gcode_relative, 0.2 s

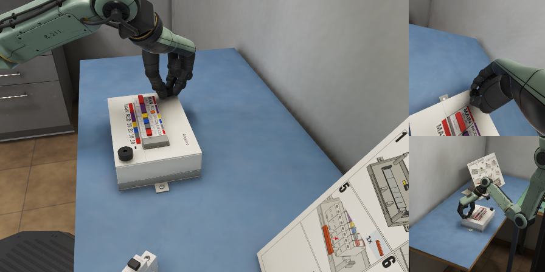R 348 -370 80, 1 0 -100, 99 -17 1, 13, tips 19 40 148, 31 74 150, 8 71 149, -14 52 67. Base. Camera -196 -732 451, 71 35 -61, 46 -89 3

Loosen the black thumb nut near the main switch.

G91 G1 X0.0 Y0.3 Z0.1 A-0.2 B0.2 C0.2 S0.3
M100 (middle) 0.2 -1.0 0.1
